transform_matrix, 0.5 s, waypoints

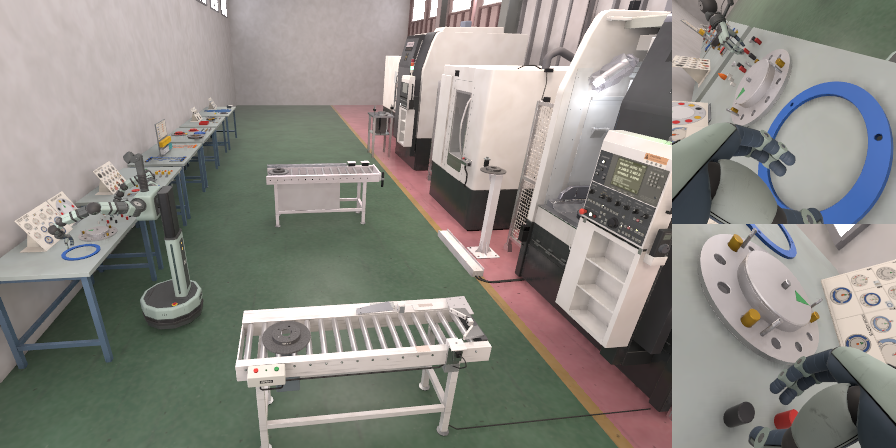R 453 -279 922, 0 1 -100, 58 82 0, 31, tips 12 17 104, 20 61 105, 5 61 105, -8 34 55. L 502 405 968, -1 -1 -100, 0 100 -1, 41, tips 13 -12 104, 20 -66 105, 5 -67 105, -8 -34 56. Base. Camera -1120 3157 2307, -12 -91 -41, -99 12 1
right matrix: -0.817 0.576 -0.002 0.453 0.576 0.817 0.007 -0.279 0.006 0.005 -1.000 0.922; gripper: 0.031; thumb: 0.012 0.017 0.104; index: 0.020 0.061 0.105; middle: 0.005 0.061 0.105; ring: -0.008 0.034 0.055
left matrix: -1.000 -0.004 -0.011 0.502 -0.004 1.000 -0.005 0.405 0.011 -0.005 -1.000 0.968; gripper: 0.041; thumb: 0.013 -0.012 0.104; index: 0.020 -0.066 0.105; middle: 0.005 -0.067 0.105; ring: -0.008 -0.034 0.056
base: 0.000 0.000 0.000

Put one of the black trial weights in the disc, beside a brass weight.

right matrix: -0.818 0.575 -0.001 0.454 0.575 0.818 0.007 -0.273 0.005 0.005 -1.000 0.878; gripper: 0.032; thumb: 0.013 0.017 0.104; middle: 0.005 0.062 0.105; ring: -0.008 0.034 0.054
left matrix: -1.000 -0.004 -0.011 0.503 -0.004 1.000 -0.005 0.405 0.011 -0.005 -1.000 0.968; gripper: 0.042; middle: 0.005 -0.066 0.105; ring: -0.008 -0.034 0.055
